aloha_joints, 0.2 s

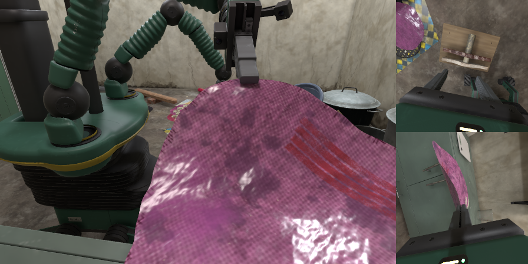R joints -24 20 -37 92 -59 70 11, 492 -468 895, 0 -92 -40, 1 -40 92, 2. L joints 9 41 1 104 -3 38 -16, 475 263 492, -7 1 -100, -17 -98 0, 79. Torso joints 280. Base. Camera 443 -796 972, -5 90 -43, 100 5 -2
[0.158, 0.723, 0.017, 1.817, -0.052, 0.668, -0.276, 0.72, -0.427, 0.350, -0.638, 1.601, -1.021, 1.223, 0.196, 0.01, 0.280, 0.000, 0.000, 0.000]

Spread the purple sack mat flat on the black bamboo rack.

[0.158, 0.722, 0.018, 1.818, -0.052, 0.667, -0.276, 0.72, -0.503, 0.309, -0.607, 1.622, -1.059, 1.243, 0.195, 0.00, 0.280, 0.000, 0.000, 0.000]
